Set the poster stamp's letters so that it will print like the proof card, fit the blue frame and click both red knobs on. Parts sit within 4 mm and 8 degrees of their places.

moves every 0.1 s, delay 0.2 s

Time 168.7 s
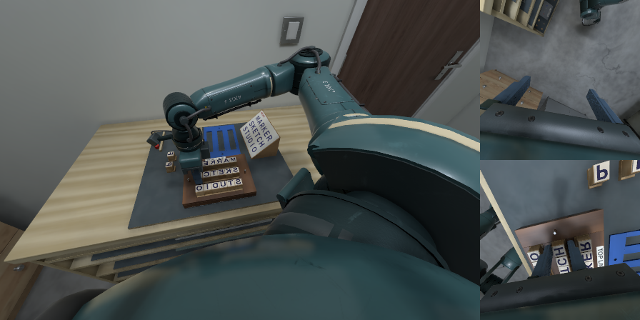C545 R469595326500600499481501598031e539530353 L367573210500600500548500412110e397535142 E454546

R500491500500500500514
hold
hold
hold
R500500500500500500513
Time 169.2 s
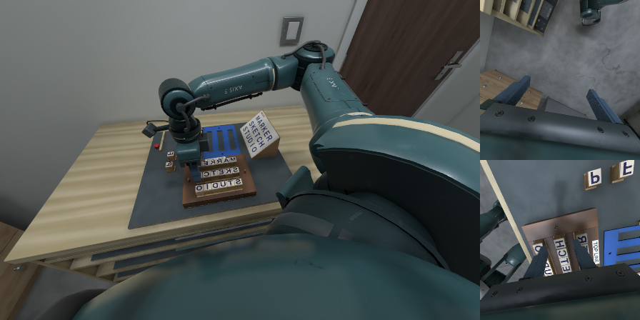C545 R469589326500600499481501598050e539527353 L367573210500600500548500412110e397535142 E454546

R501500503500502500500
R502500508500506500517
R504500522500518500500
R506500536500529500510e518499499
R509500548500539500500e520500498
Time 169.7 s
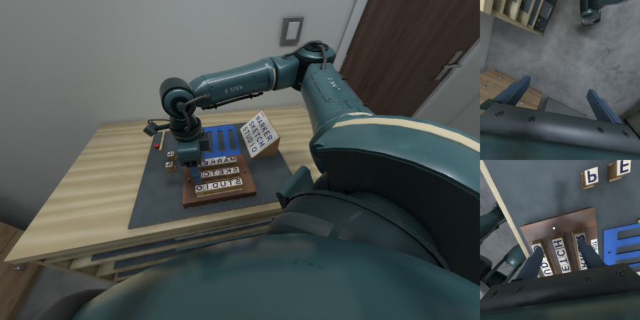C545 R470589327500600499485501599071e540527353 L367573210500600500548500412110e397535142 E454546

R510500554500544500500e519502498
R511500557500546500500e515504498
R511500557500547500500e511501498
R511500556501547500500
R510499555501545500500
